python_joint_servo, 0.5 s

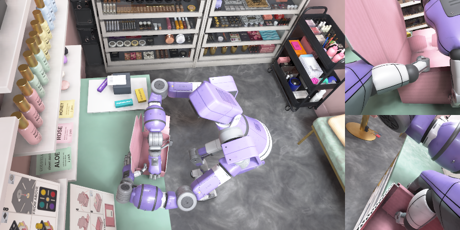R joints 122 18 -96 101 85 -47 4, 455 125 849, 0 0 -100, 17 99 0, 10, tips 17 37 122, 21 63 125, 4 62 124, -12 62 120. L joints 94 25 -45 56 104 -93 -54, 559 99 834, -36 -24 -90, -13 97 -20, 70, tips 81 -63 82, 28 -143 98, 4 -153 102, -17 -142 101. Torso joints 320. Base. Camera 566 588 2180, -17 -51 -84, -98 18 8
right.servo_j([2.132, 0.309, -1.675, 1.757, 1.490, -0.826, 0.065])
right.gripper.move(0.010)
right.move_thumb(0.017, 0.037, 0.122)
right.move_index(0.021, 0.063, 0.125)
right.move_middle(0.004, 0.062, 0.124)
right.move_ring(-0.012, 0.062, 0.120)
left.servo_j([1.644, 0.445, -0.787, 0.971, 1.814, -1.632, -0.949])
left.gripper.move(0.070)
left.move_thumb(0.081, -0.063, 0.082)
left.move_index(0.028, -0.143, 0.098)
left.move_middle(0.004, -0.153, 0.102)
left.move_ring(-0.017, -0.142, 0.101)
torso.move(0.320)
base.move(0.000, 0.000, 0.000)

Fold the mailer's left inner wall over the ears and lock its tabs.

right.servo_j([2.131, 0.307, -1.673, 1.752, 1.494, -0.827, 0.059])
right.gripper.move(0.000)
right.move_thumb(0.019, 0.063, 0.111)
right.move_index(0.020, 0.043, 0.117)
right.move_middle(0.004, 0.050, 0.119)
right.move_ring(-0.012, 0.060, 0.120)
left.servo_j([1.630, 0.448, -0.786, 0.973, 1.807, -1.618, -0.981])
left.gripper.move(0.074)
left.move_thumb(0.078, -0.059, 0.089)
left.move_index(0.028, -0.142, 0.098)
left.move_ring(-0.017, -0.143, 0.100)
